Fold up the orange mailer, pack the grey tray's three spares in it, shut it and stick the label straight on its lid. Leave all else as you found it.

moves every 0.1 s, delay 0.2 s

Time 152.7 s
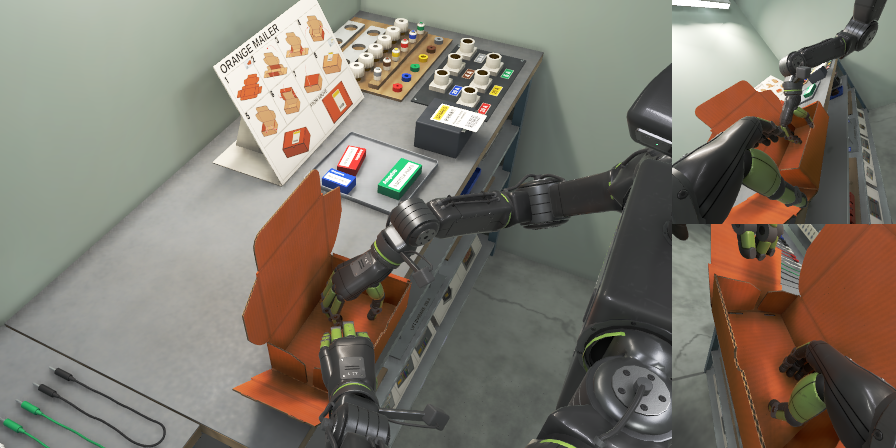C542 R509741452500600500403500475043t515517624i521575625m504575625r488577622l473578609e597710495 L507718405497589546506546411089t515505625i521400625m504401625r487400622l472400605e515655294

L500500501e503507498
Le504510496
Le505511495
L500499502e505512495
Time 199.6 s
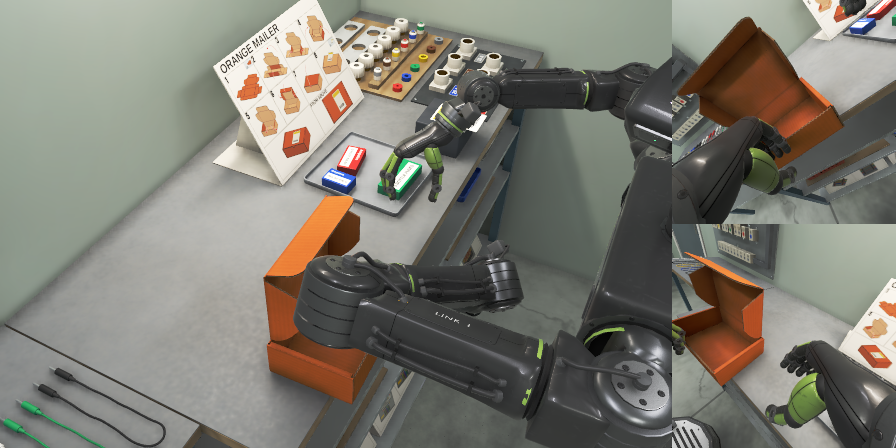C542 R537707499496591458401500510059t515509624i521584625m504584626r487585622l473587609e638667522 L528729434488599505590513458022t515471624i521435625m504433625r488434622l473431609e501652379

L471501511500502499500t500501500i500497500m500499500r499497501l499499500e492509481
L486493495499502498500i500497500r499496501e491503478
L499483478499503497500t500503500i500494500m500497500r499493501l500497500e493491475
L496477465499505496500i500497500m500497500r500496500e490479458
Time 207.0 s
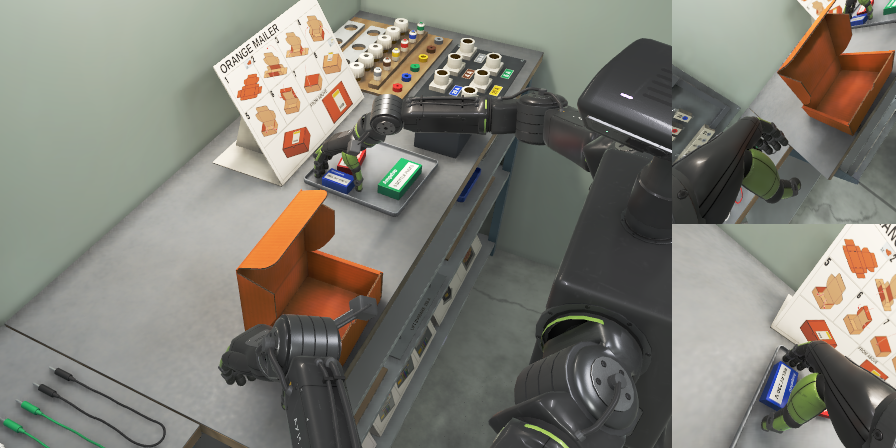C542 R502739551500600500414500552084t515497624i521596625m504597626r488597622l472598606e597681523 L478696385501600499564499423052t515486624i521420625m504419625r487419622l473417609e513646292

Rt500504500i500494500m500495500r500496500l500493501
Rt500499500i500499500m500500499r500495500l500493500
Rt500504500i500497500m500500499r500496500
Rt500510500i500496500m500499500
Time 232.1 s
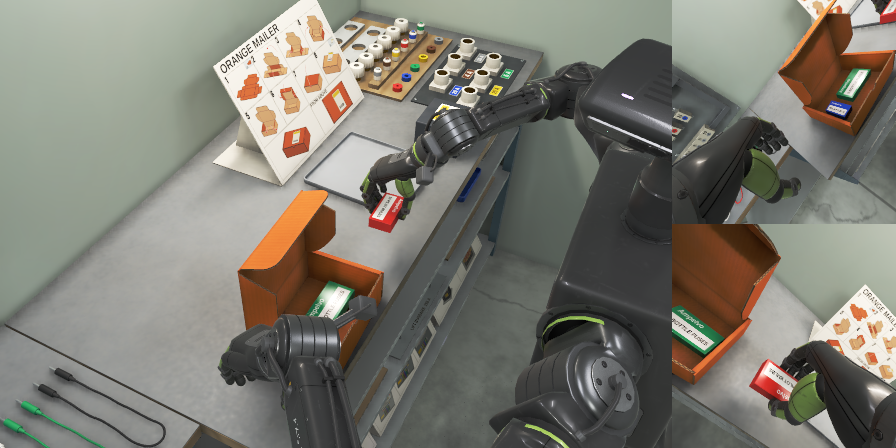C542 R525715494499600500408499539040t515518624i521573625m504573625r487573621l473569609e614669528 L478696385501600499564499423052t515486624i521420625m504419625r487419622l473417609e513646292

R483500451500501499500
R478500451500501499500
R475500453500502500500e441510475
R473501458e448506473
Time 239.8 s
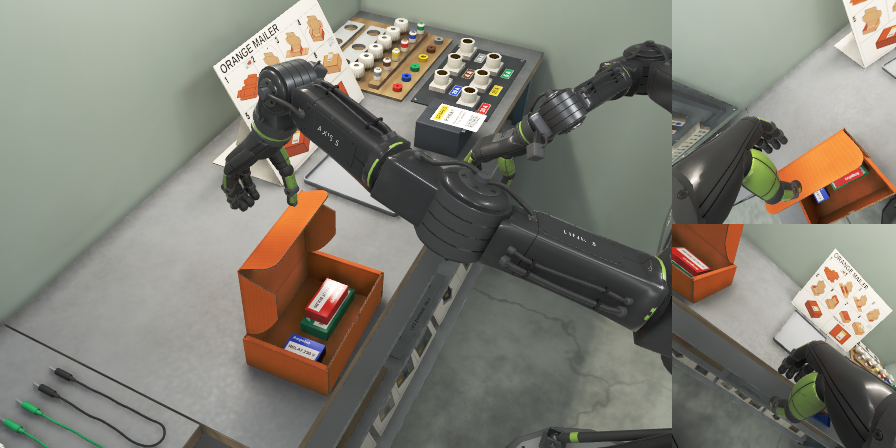C542 R574714513500600500410500543035t515521624i521572625m504572625r487572621l473575609e655672553 L475673456524597489588474459058t515490624i521416625m504417625r487417622l473414609e538630396

hold
R501497519502500504500t500501500r500499500l500499500 L501501498
R503495539504501507500t500505500i500497500m500499500 L502503499
R507494548504501509500t500501500i499500500m500501500l500499500 L502505499
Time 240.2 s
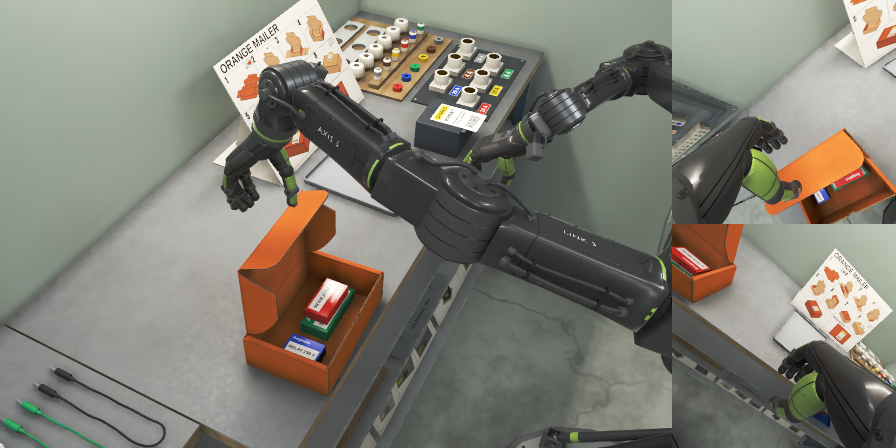C542 R574714513499600500409500542035t515521624i521572625m504572625r487572621l473575609e655672553 L475674456523597489588474459058t515490624i521416625m504417625r487417622l473414609e538630396

R509494547505500510500t500504500i500498500m500499500r500499500l500498500 L502505499
R512495546505501509500t500499500m500498500 L501505499
R513494545505501509500i501500500m500500501r500498500 L500506499
R513494545505501510500t500499500i500499500m500498500r500499500 L500506498500499500500
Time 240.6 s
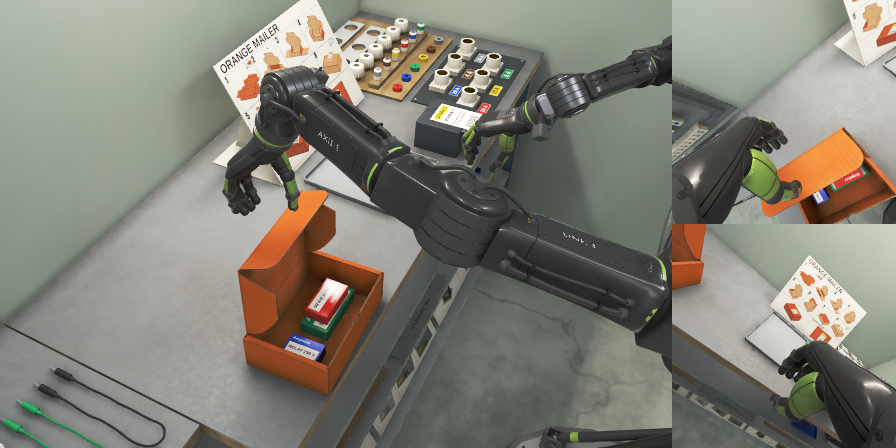C542 R577712537485599507411483543030t515525624i521570625m504571625r487571621l473573609e677665553 L475676456523597489588474459058t515490624i521416625m504417625r487417622l473414609e537631395

R513494544505500510500m500499500r500499500l500499500 L500505498
R514494545505501509500t500505499i500497499r500499500 L500505498
R514494545505501509500t499500500i500499500l500498500 L501506499
R513495544505501510500t500504500i500498500m500499500r500499500 L501506498
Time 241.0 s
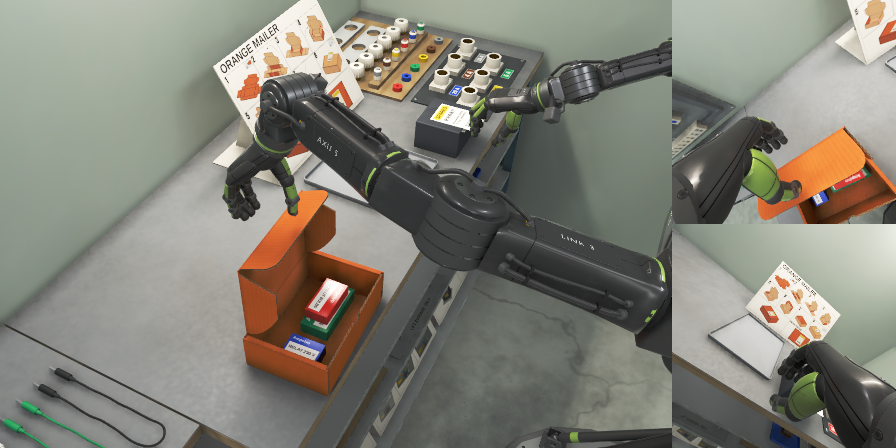C542 R581710555473595514414469542031t515524624i521569625m504570625r487570621l473572609e689659550 L475679456523597489588474460058t515490624i521416625m504417625r487417622l473414609e537632395

R513495544504501510500t500500501i500499501m500497500r500499500 L500505498
R513494545505500510500t501503500i500499500m500498500 L500505498
R513495542505500509500t500499500 L500504499
R508496524 L501502499
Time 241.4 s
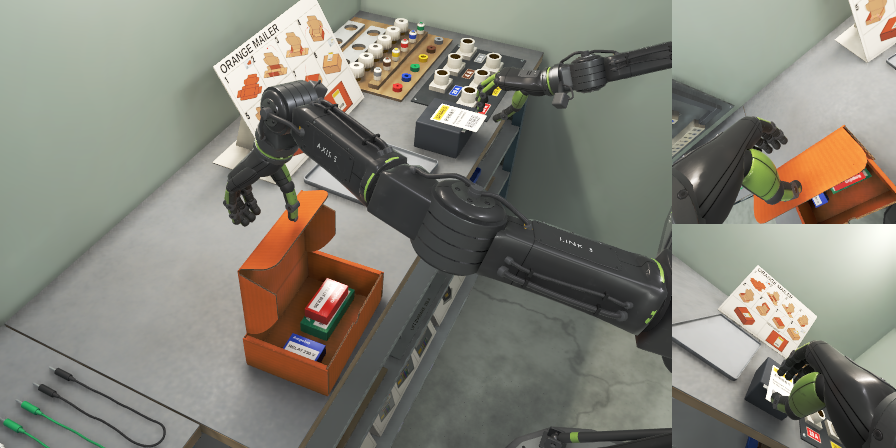C542 R586708575460589520420455541026t515527624i521567626m504568625r487569621l473570609e697654547 L475681456523597489588474460058t515490624i521416625m504417625r487417622l473414609e536633394

R503497507 L501500499
R500498499
hold
R500499498501501501500 L501501498t500498500i500501500r500501500l500502500
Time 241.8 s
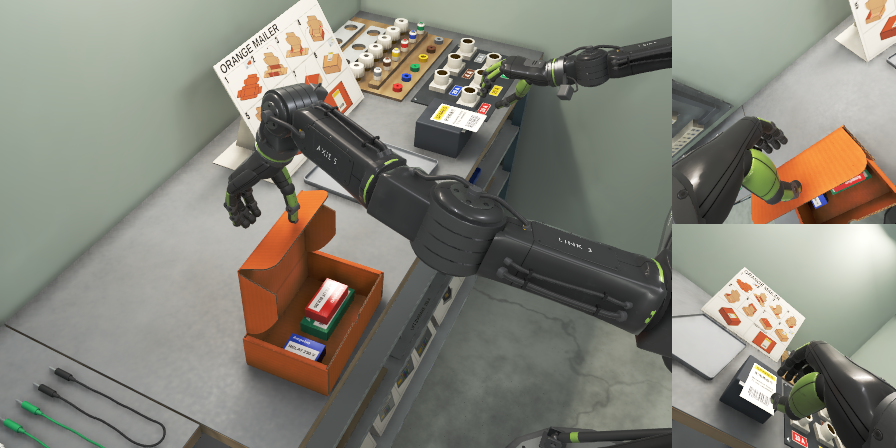C542 R589707585454586523423449539026t515526624i521567625m504568625r487568621l473570609e698652546 L475683456523597489588474460058t515490624i521416625m504417625r487417622l473414609e536634394

R503503499502501503500 L504509497i500502500m500501500
R504506498503501505500t500501500m500499500r500499500l500499500 L506518496501499499500l499500500
R505509498504501506500 L506523496t500497500r500504500l500504500
R504509496504500508500 L506524496t501491500i500504500m500502500r500505500l500505500
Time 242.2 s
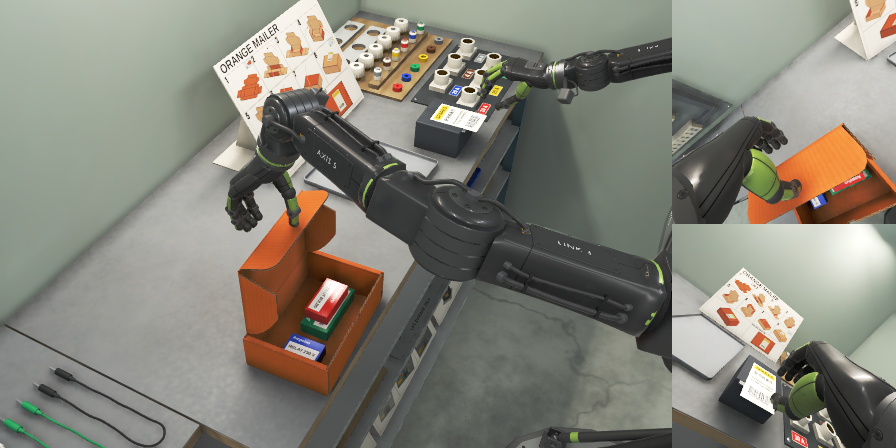C542 R589709585451583526426445538026t515526624i521567625m504568625r487568621l473570609e699653546 L476687455524597490588474461056t515489624i521418625m504417625r487417622l473416609e535635392

R503510497504500508500 L508522495500500501500t501486499i500506500m500503500e498503489
R503510497504500508500 L511519494501500502500t501483498i500508499m500504499r500503500l500503500
R504510496505500508500 L515514491503500506500t501495500i500502500m500501500
R504509496505500508500 L521511488505500512500t501501500i500498500
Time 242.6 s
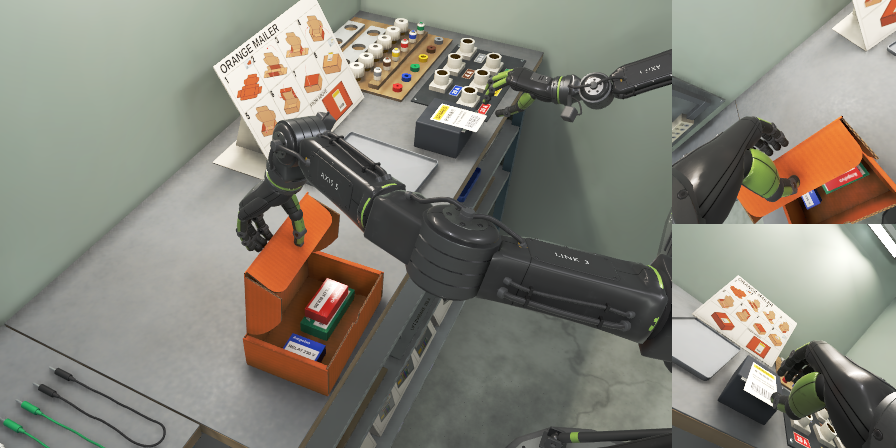C542 R590713584443577530432436535025t515527624i521567625m504567625r487567621l473570609e699655546 L478695454523597490588475461044t515481624i521423625m504420625r487422622l473420609e534637388

R503508496504500508500 L524509486507500516500t500499500i500503500m500504500r500506500l500505500
R504509496504501508500 L524510487508500517500
R504510497504501508500 L523512489508500516500i500505500r500501500
R503510498504500508500 L522514490508500516500t500494500r501501499
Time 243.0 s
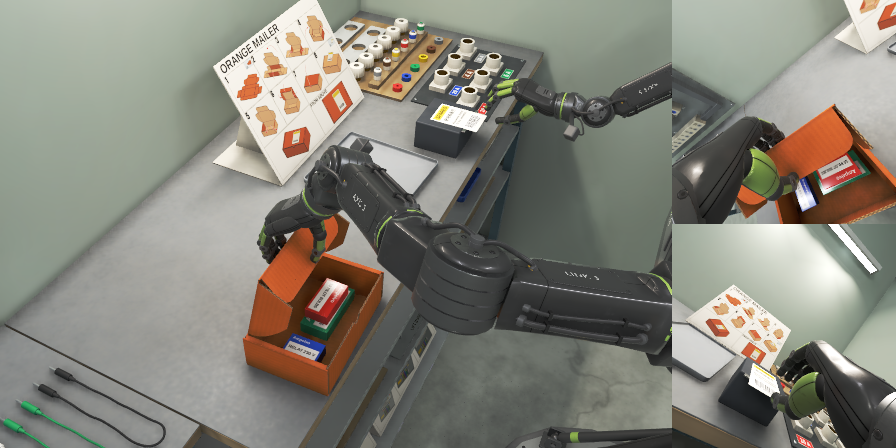C542 R592717583434567535441426531025t515527624i521567625m504567625r487567621l473570609e697657547 L486699451505600497591494460041t516479624i521423625m504422625r487424622l473424610e535634373

R502509499504500507500 L520515491509500517500m500501500l500501500
R500508499504500507500e485507506 L519517491509501517500
R498506500503500506500e483506507 L518518492508501516500r499500500
R494504502503501504500 L516519493508500516500
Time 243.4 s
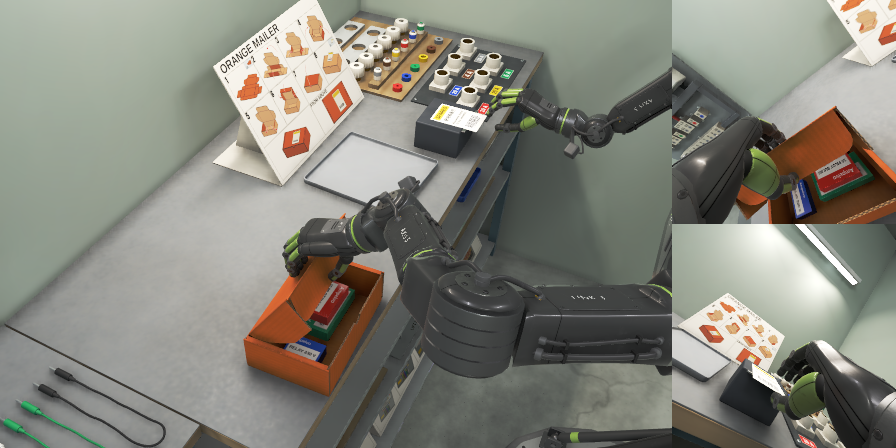C542 R593721583427557539450418527025t515527624i521567625m504567625r487567621l473570609e692660549 L494705447479597509589523461040t515479624i521424625m504423625r488425621l473427609e536637362

R492504504502501503500 L515521494508500517500t500495499e497528496
R491502505501500503500 L514521495509500517500r501500500
R490501505501500502500 L513521495508500515500
R489501505501500502500 L512520495506501512500
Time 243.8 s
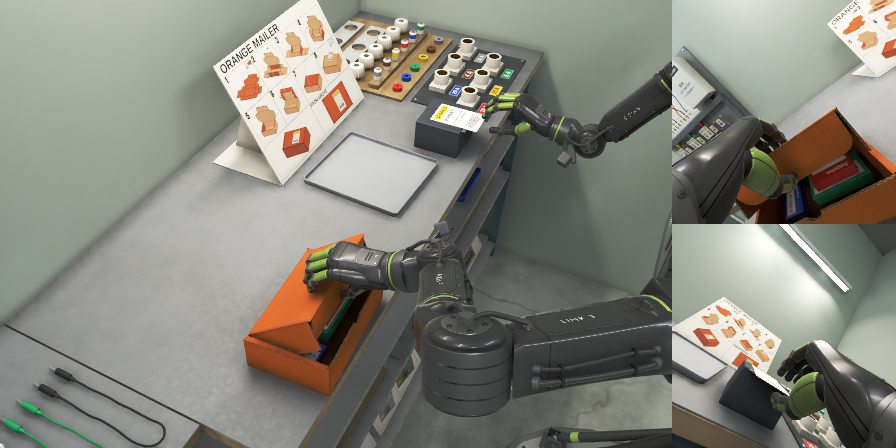C542 R589723585424550541456413524025t515527624i521567625m504567625r487567621l473570609e683664552 L500714445453586521578552466040t515478624i521424625m504423625r487424622l473427609e535650358

R490501505502500502500 L511515495t500498500i500502500m500501500
R490502504 L511510496500500500500t500501500i500501500m500501500r499500500
R492501503501500501500t500505500i500496500m500495500r500496500l500495500 L508505496497500493500t500502500i500499500m500498500r499498500l500497500
L505502497494500487500t500502500i500498500r499497500
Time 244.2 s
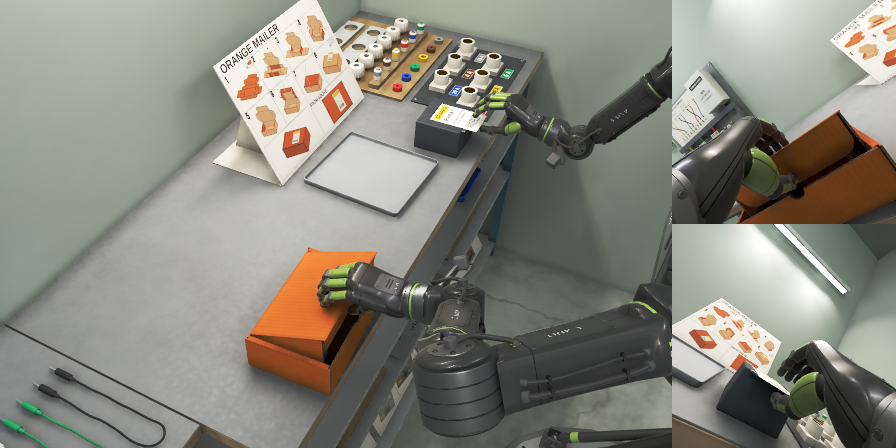C542 R585724587422547542458412522025t515527624i521567625m504567625r487567621l473570609e680666552 L503720443444579525572561468042t515479624i521422626m504422625r488424622l473427609e535658358

Ri500496500m500495500r500496500l500495500 L503499497493500484500r500498500
Rt500504500i500495500m500495500r500496500l500495500 L504501497492500483500t500501500i500499500m500498500r500497500l500497500
R500498499t500504500m500495500r500496500l500495500 L504503496492500483500t500507500i500495500m500495500r500494500l500493500
Rt500504500i500495500m500495500r500496500l500495500 L505504496492500483500t500507500l500493500
